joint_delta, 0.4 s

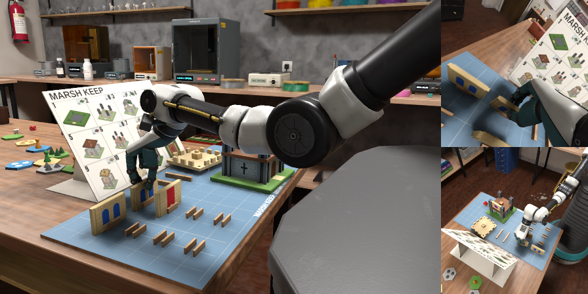R joints 43 3 57 10 -62 -13, 662 -239 62, 0 0 -100, 98 18 0, 10, tips 15 34 125, 24 59 126, 7 59 126, -10 40 66, -21 40 59. Torso joints 347. Base. Camera 88 248 357, 57 -78 -27, -81 -59 0

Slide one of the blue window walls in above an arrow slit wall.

R497499544490462513490t501515494i499491496m499493496r500500497l501500496 B500500500
